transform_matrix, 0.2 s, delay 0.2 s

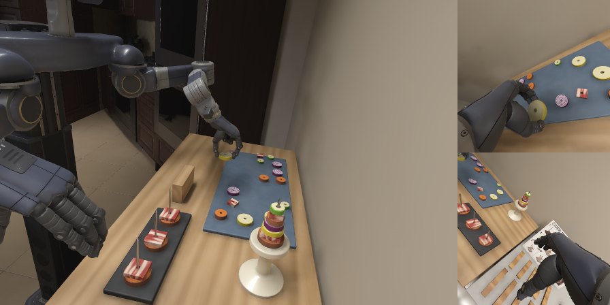R 443 -433 273, -1 1 -100, 88 48 0, 96, tips 15 -12 123, 21 106 124, 4 106 125, -13 107 122, -28 104 102. L 481 202 140, 0 0 -100, -88 -48 0, 41, tips 15 -18 125, 24 -73 125, 6 -74 125, -10 -42 56, -22 -42 51. Base. Camera 717 -625 542, -24 88 -42, 94 32 12
right matrix: -0.479 0.878 -0.005 0.443 0.878 0.479 0.005 -0.433 0.007 -0.002 -1.000 0.273; gripper: 0.096; thumb: 0.015 -0.012 0.123; index: 0.021 0.106 0.124; middle: 0.004 0.106 0.125; ring: -0.013 0.107 0.122; little: -0.028 0.104 0.102
left matrix: 0.477 -0.879 0.003 0.481 -0.879 -0.477 0.003 0.202 -0.001 -0.004 -1.000 0.140; gripper: 0.041; thumb: 0.015 -0.018 0.125; index: 0.024 -0.073 0.125; middle: 0.006 -0.074 0.125; ring: -0.010 -0.042 0.056; little: -0.022 -0.042 0.051
base: 0.000 0.000 0.000

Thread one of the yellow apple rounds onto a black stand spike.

left matrix: 0.433 -0.901 -0.002 0.474 -0.901 -0.433 -0.002 0.099 0.001 0.003 -1.000 0.154; gripper: 0.026; thumb: 0.016 -0.026 0.124; index: 0.023 -0.069 0.125; middle: 0.006 -0.069 0.124; ring: -0.010 -0.042 0.057; little: -0.021 -0.042 0.051
